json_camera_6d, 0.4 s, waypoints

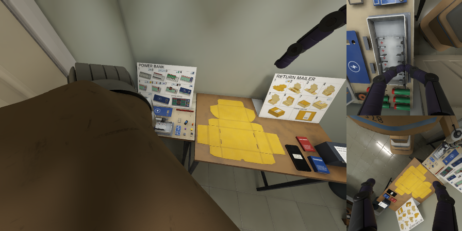R 203 -33 131, 0 61 79, -50 -69 53, 126, tips 0 -74 146, 0 74 147. L -123 77 733, 2 52 85, -15 85 -51, 0, tips 0 8 146, 0 -6 146. Base. Head 60 52. Camera 684, 0 -61 -79
{"right": {"position": [0.203, -0.033, 0.131], "rotation": [-0.866, 0.398, -0.303, -0.500, -0.688, 0.525], "gripper": 0.126, "thumb": [0.000, -0.074, 0.146], "index": [0.000, 0.074, 0.147]}, "left": {"position": [-0.123, 0.077, 0.733], "rotation": [0.989, 0.112, -0.095, -0.145, 0.846, -0.512], "gripper": 0.000, "thumb": [0.000, 0.008, 0.146], "index": [0.000, -0.006, 0.146]}, "base": [0.000, 0.000, 0.000], "head": [1.047, 0.916]}

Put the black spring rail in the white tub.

{"right": {"position": [0.202, -0.033, 0.131], "rotation": [-0.866, 0.397, -0.304, -0.500, -0.687, 0.527], "gripper": 0.126, "thumb": [0.000, -0.074, 0.146], "index": [0.000, 0.074, 0.147]}, "left": {"position": [-0.124, 0.082, 0.741], "rotation": [0.989, 0.113, -0.094, -0.145, 0.846, -0.512], "gripper": 0.000, "thumb": [0.000, 0.003, 0.143], "index": [0.000, 0.003, 0.142]}, "base": [0.000, 0.000, 0.000], "head": [1.047, 0.916]}
